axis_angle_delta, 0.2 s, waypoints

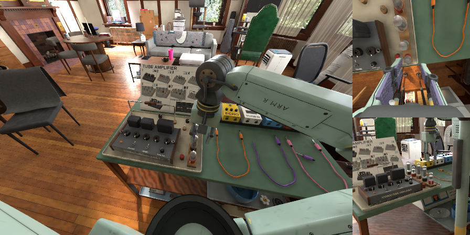R 518 25 176, 0 -1 -100, 0 -100 1, 42. Base. Camera 234 27 536, 69 23 -69, 32 -95 0

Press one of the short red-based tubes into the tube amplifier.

position: -0.3 1.0 -0.6; rotation: 0.96 0.27 0.03 0.6
base: 0.0 0.0 0.0
